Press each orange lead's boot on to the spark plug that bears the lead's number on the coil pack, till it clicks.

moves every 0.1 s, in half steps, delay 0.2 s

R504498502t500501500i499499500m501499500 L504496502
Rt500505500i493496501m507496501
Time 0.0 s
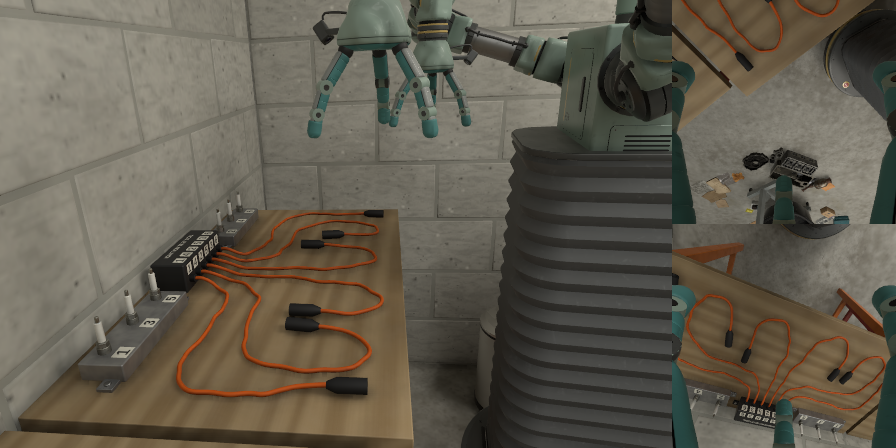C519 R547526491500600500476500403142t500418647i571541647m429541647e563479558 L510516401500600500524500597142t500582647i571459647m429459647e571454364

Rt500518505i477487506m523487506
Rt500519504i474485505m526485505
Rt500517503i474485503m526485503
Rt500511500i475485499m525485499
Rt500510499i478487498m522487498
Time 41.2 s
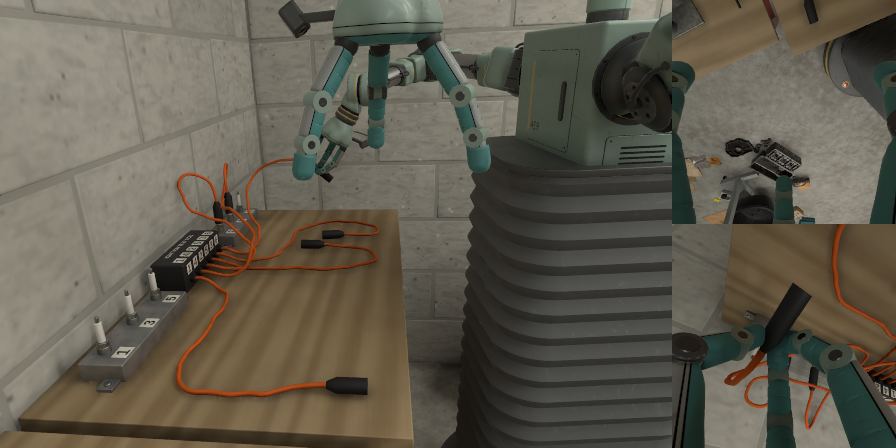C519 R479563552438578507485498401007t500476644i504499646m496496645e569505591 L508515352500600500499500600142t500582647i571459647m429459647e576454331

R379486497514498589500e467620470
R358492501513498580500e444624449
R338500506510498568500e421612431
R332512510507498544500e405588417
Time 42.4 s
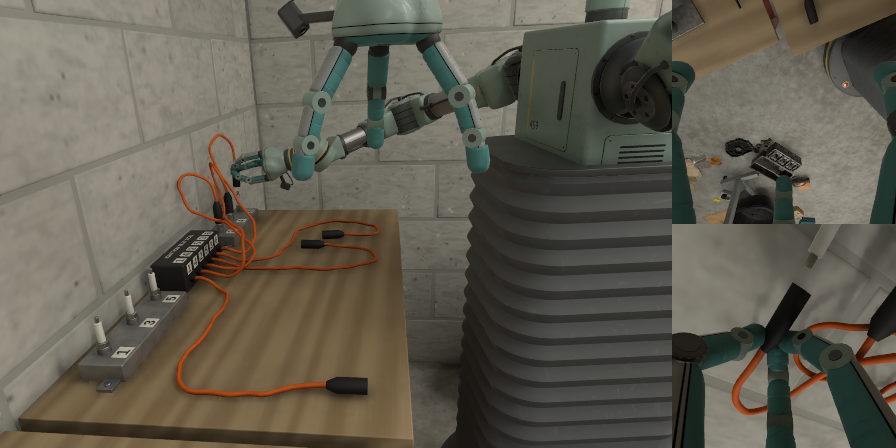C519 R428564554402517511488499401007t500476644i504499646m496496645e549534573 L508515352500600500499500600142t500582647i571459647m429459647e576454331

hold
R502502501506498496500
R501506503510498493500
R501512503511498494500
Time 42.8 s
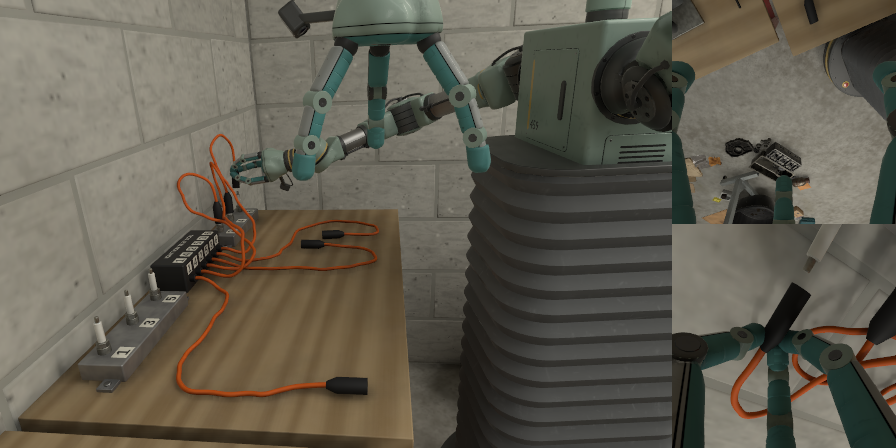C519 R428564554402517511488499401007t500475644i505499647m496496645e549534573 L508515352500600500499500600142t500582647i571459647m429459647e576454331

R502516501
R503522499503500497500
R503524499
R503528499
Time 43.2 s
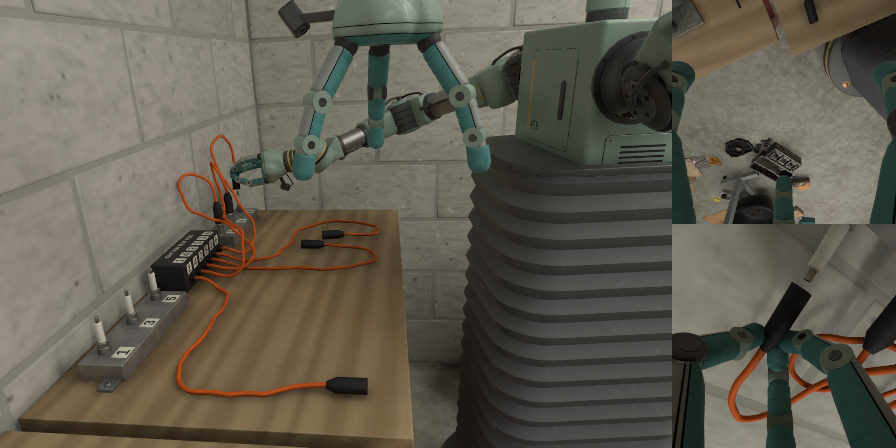C519 R428567554403520511489504401007t500475645i505500647m496496645e548534572 L508515352500600500499500600142t500582647i571459647m429459647e576454331

R503530499i466483469m533487471
R503532499
R503532499
R504534500
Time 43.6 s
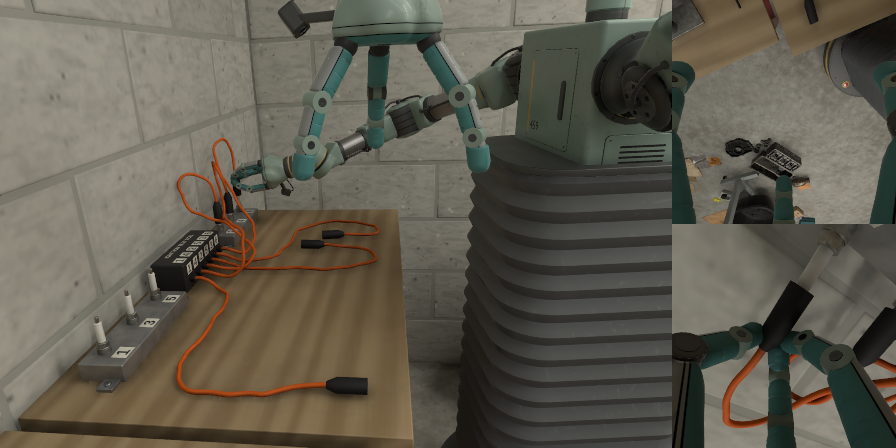C519 R428571554403520512489505401008t500474645i505501647m496497646e548537571 L508515352500600500499500600142t500582647i571459647m429459647e576454331

R505542498t500527486i464480463m536484465
R508550497t500530483i461478457m539483459
R507548499499498497500t500533481i459477452m541481454
R508552497
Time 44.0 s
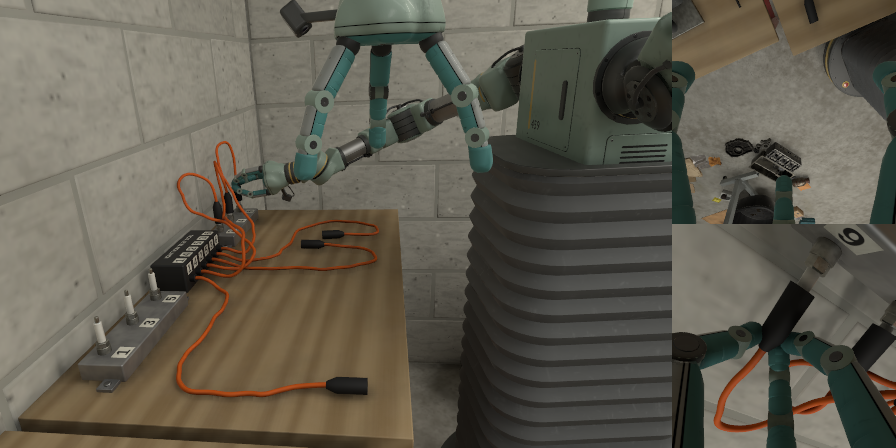C519 R428574554403519512489505401008t500474645i504502647m495498646e548540569 L508515352500600500499500600142t500582647i571459647m429459647e576454331

R508554497m542482453
R506548496
hold
hold
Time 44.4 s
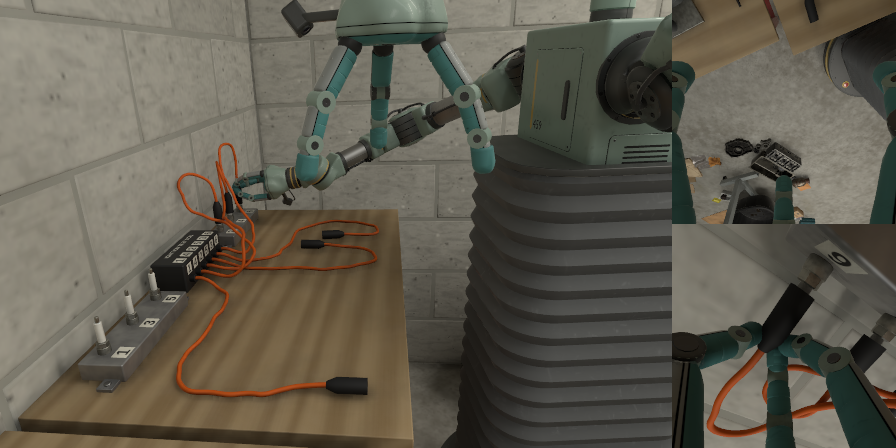C519 R428577554402518512489507401008t500473645i501501646m493497647e548542568 L509515352500600500499500600142t500582647i571459647m429459647e575454331

hold
R503526497
R501514498i462478454
R499500497
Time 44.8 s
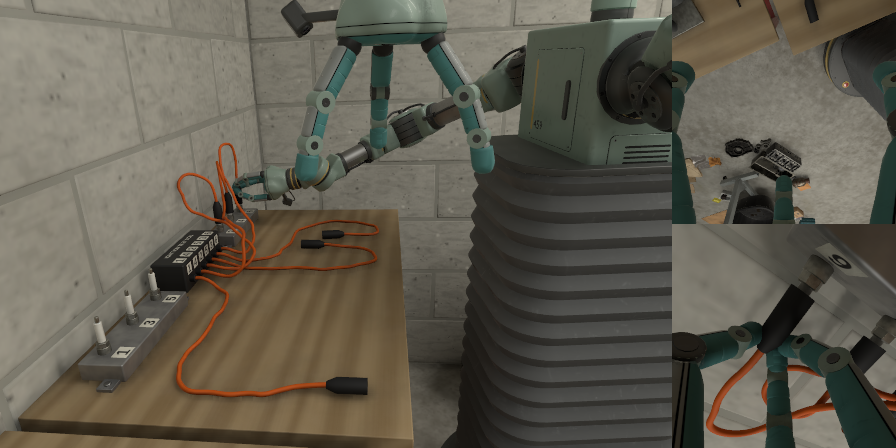C519 R428577554402517512489507401008t500473645i501501646m493497647e548543568 L509515352500600500499500600142t500582647i571459647m429459647e575454331

R498488499e492478508
R498488499
R498488499
Ri462477453m543482453
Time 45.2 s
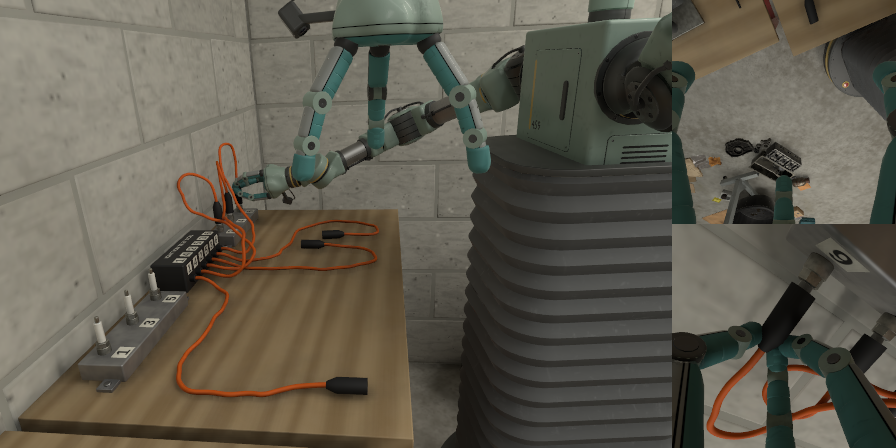C519 R428576554403520512489506401008t500474645i501502646m494497646e548540569 L508516352500600500499500600142t500582647i571459647m429459647e575454331

hold
hold
hold
hold
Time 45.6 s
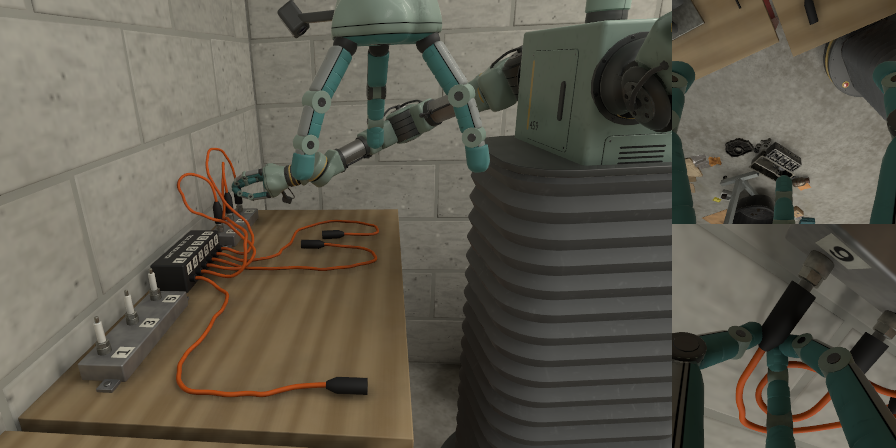C519 R428576554403521511490505401007t500474645i501501646m494496646e548539570 L508515352500600500499500600142t500582647i571459647m429459647e576454331

Rt500508496i478487481m525492481
Rt500478499i505503500m499508500
R501492498
Rt500477498m499508501
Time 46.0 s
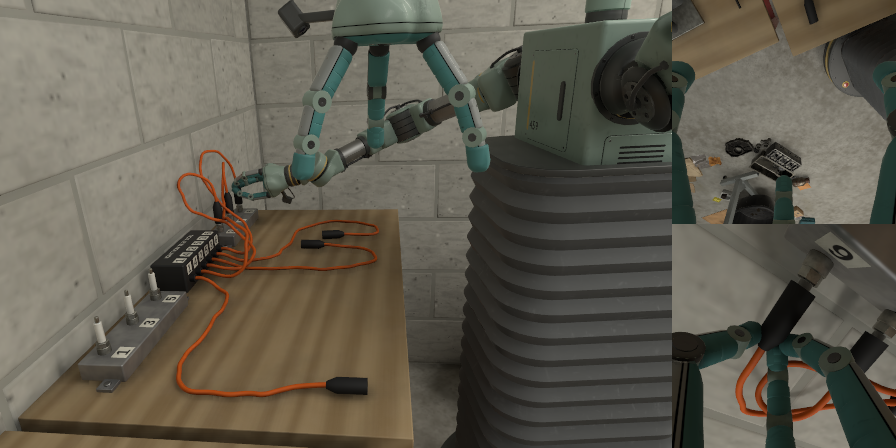C519 R428576554403521511490505401012t500469645i504501647m494496646e548539570 L508515352500600500499500600142t500582647i571459647m429459647e576454331

Rt500495501i501500500
Rt500505502
Rt500509503
hold
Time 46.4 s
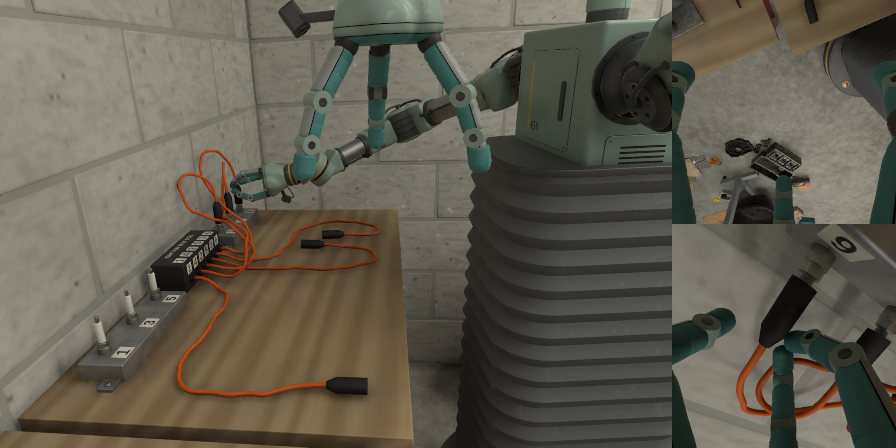C519 R428575554403520511490505401027t500453645i508505647m493503647e548539570 L508515352500600500499500600142t500582647i571459647m429459647e576454331

hold
hold
hold
R523494497t500508500i521512500m478513500
R549488493t500500499i528516500m471517500
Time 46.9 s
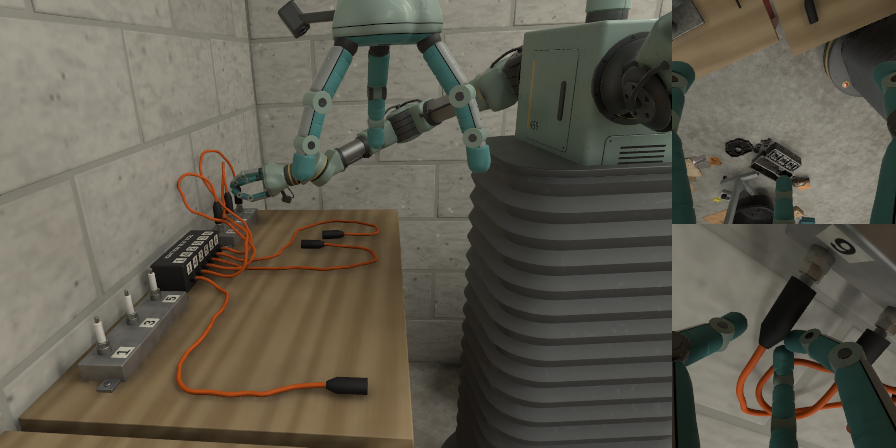C519 R428575554403520511490505401023t500458647i508504647m493504647e548539570 L508515352500600500499500600142t500582647i571459647m429459647e576454331

R594480489t500497500i526515500m474515500
R636468488500500496500i515509499
R669456493495502481500e598440591
R687446501493502460500t500499500
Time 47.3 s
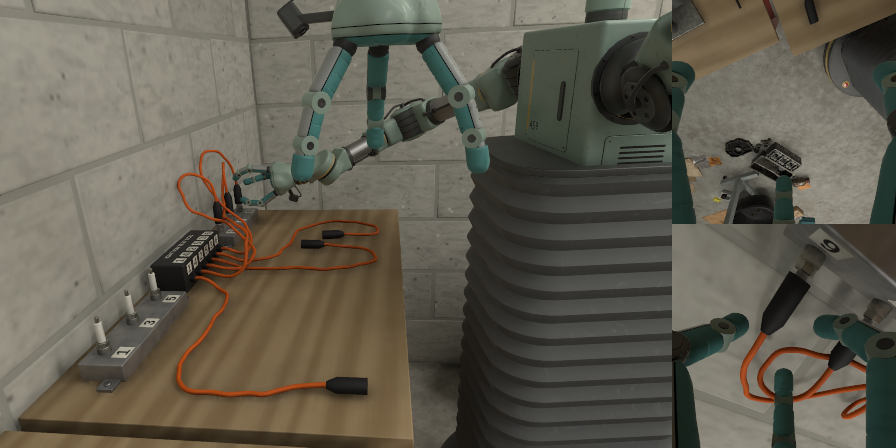C519 R438574553403521511490505401066t500458647i535520647m465520647e555538577 L508515352500600500499500600142t500582647i571459647m429459647e576454331

R686442509491504441500
R680442513491504431500
R674446512490504424500
R670446511489502421500
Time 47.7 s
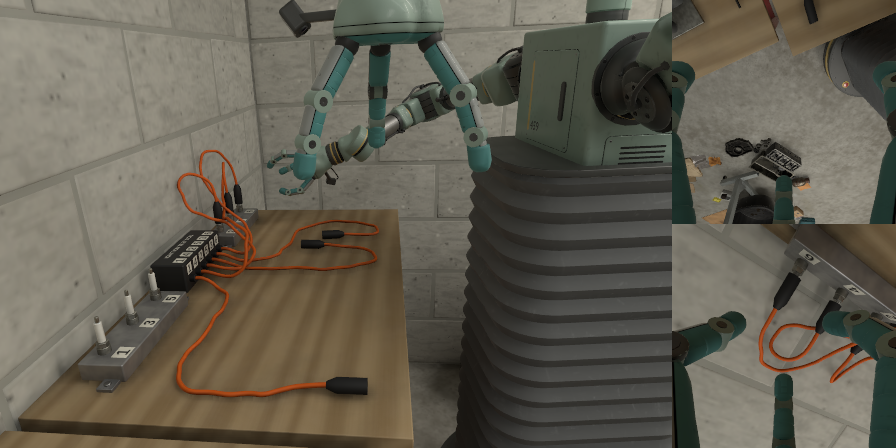C519 R465566554410543512488503401070t500457647i537522647m463521647e571523590 L508515352500600500499500600142t500582647i571459647m429459647e576454331

R668446510488502423500
R662448509489502434500
R649452508492500448500
R619462508496500465500
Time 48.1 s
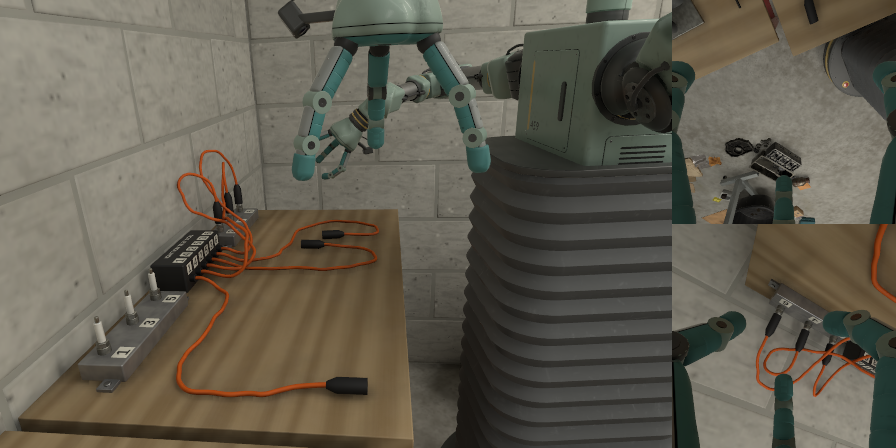C519 R491559556434574511487503401070t500457647i537522647m463521647e583511596 L508515352500600500499500600142t500582647i571459647m429459647e576454331

R585472506
R549482504
hold
hold
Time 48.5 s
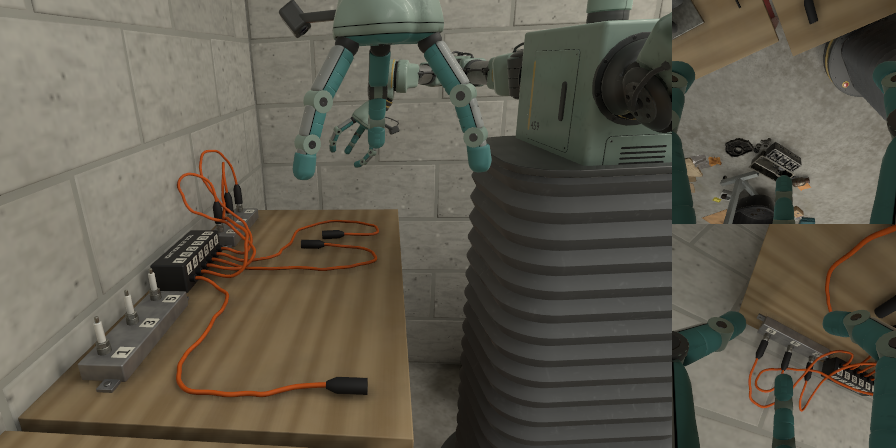C519 R507555557445583509487503401070t500457647i537522647m463521647e592507598 L508515352500600500499500600142t500582647i571459647m429459647e576454331

hold
R503498499
hold
hold
hold
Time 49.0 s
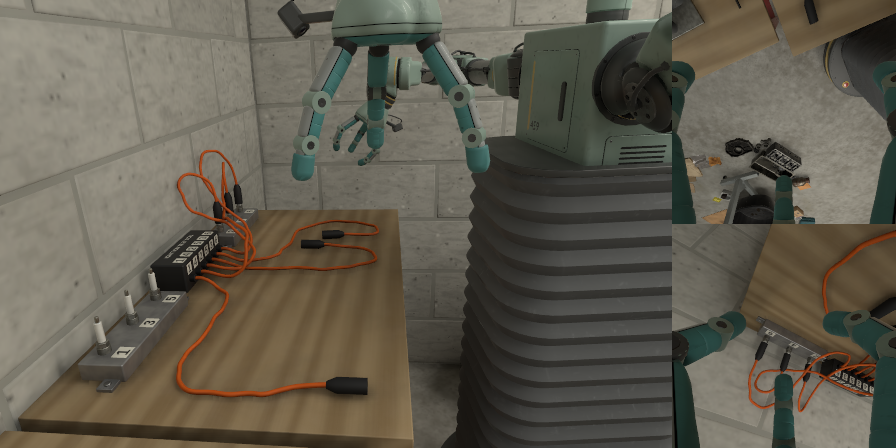C519 R507554557446583509487503401070t500457647i537522647m463521647e592507598 L508515352500600500499500600142t500582647i571459647m429459647e576454331

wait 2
R503498499 Lt500495500i496503500m504503500
Lt500486503i485509504m515509504
Lt500482504i474515506m526515506
Lt500481503i474515504m526515504
Lt500486501i474515501m526515501
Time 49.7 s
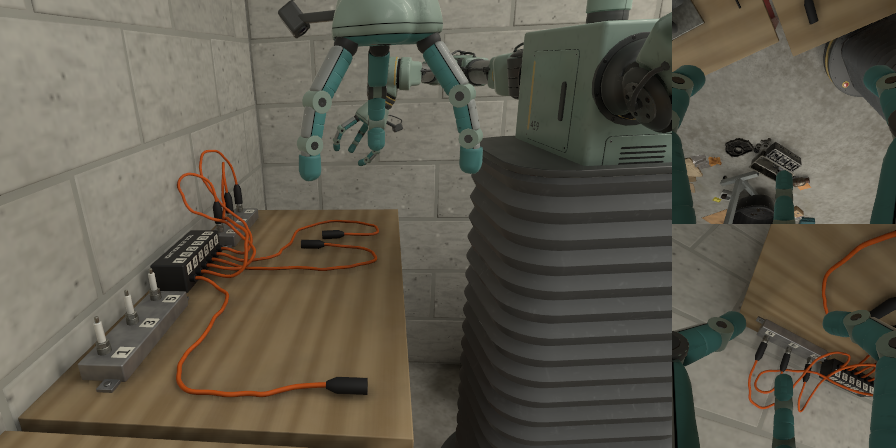C519 R507555557446583509487503401070t500457647i537522647m463521647e592507598 L508515352500600500499500600118t500569649i557467650m443467650e576454331

Lt500489500i476513499m524513499
Lt500490498i479512498m521512498
Lt500488497i481511497m519511497
Lt500490497i482510496m518510496
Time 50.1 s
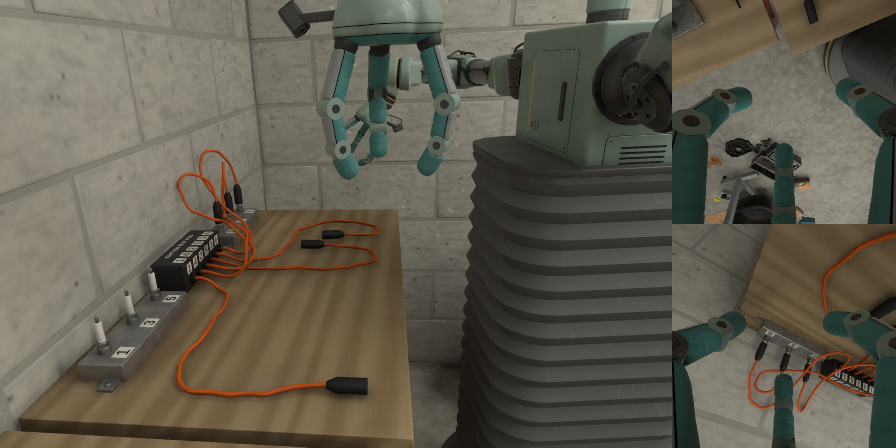C519 R507555557446583509487503401070t500457647i537522647m463521647e592507598 L508515352500600500499500600060t500552650i527485651m473484651e576454331

Lt500494498i486508496m514508496
hold
hold
hold
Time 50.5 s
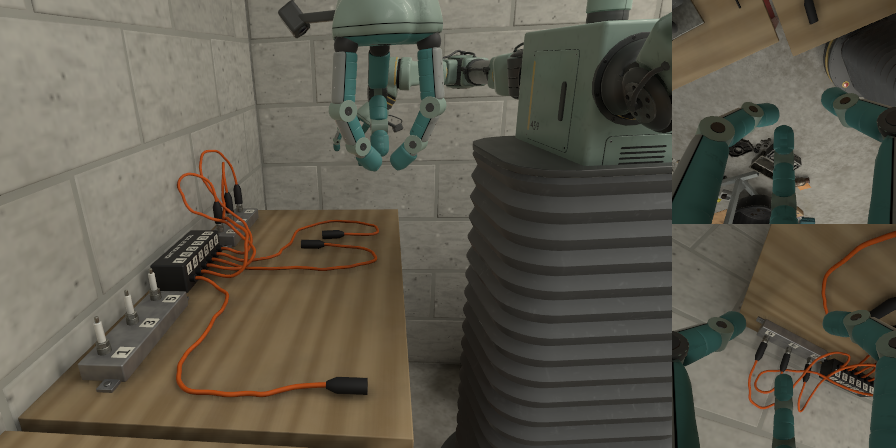C519 R507555557446583509487503401070t500457647i537522647m463521647e592507598 L508515352500600500499500600026t500542647i509495647m491495647e576454331

hold
hold
L504496500
hold
hold
L504496500
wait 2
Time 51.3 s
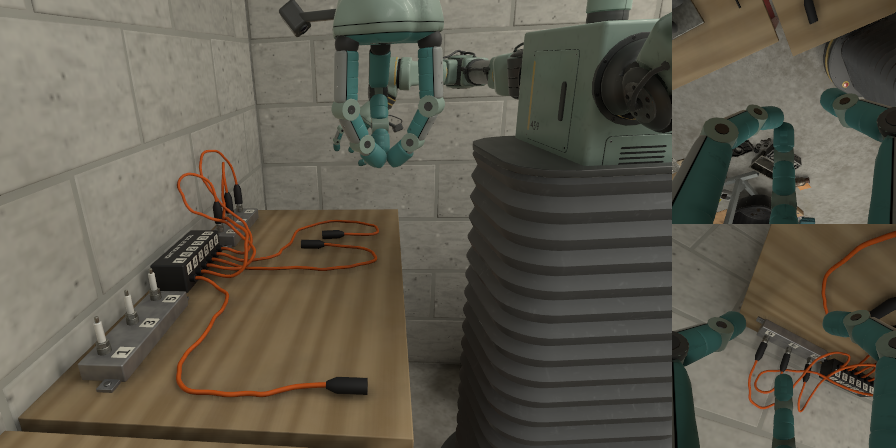C519 R507555557446583509487503401070t500457647i537522647m463521647e592507598 L508515352500600500499500600024t500541647i508495647m492495647e576454331

B500500495
B500500482
L503498499 B500501463
B501501447
B501501437
